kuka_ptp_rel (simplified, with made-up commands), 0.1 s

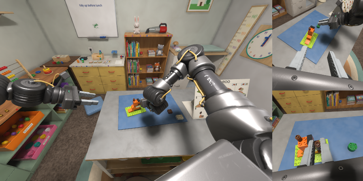R joints 104 29 -130 135 -78 -66 26, 540 -268 938, 82 -4 -57, -5 -100 -1, 14. L joints 81 36 -59 116 -61 6 -89, 502 34 1096, 12 -81 -57, -99 -16 1, 50. Torso joints 702. Base. Camera 129 -34 1413, 71 -30 -64, -39 -92 0

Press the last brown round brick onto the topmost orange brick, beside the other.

R: PTP_REL {A1 1.21, A2 -3.73, A3 -1.82, A4 -1.54, A5 2.19, A6 1.48, A7 1.43}
R: GRIP(6.4)
L: PTP_REL {A1 0.18, A2 -0.25, A3 -0.04, A4 0.04, A5 -0.12, A6 -0.15, A7 0.26}
